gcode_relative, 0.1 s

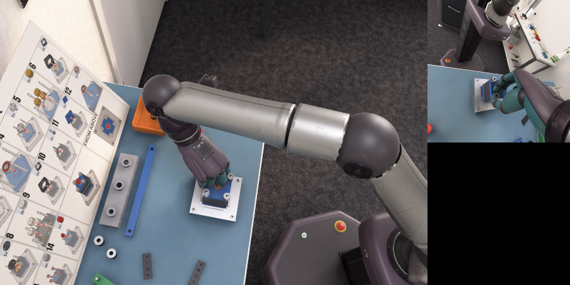R 472 -277 108, 0 0 -100, -57 82 0, 16, tips 15 31 125, 24 63 125, 6 63 125, -10 41 66, -21 39 59. Base. Camera 584 14 925, -15 -40 -91, -97 24 6

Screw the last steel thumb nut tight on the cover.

G91 G1 X0.0 Y0.0 Z0.0 A0.0 B0.0 C0.0 S16.6
